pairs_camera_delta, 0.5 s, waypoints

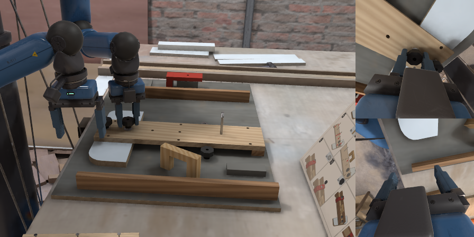R -228 30 944, 4 89 45, 100 -1 -8, 90. L -145 7 1159, -2 89 46, -95 12 -29, 37. Base. Camera 1411, 2 -89 -46

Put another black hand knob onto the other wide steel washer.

R: position x=+0 y=+0 z=+0 | L: position x=+2 y=+2 z=+2 rotation rx=-1.5 ry=+59.1 rz=+30.1 grip=-10 | base forward=+0 left=+0 turn_left=+0.0
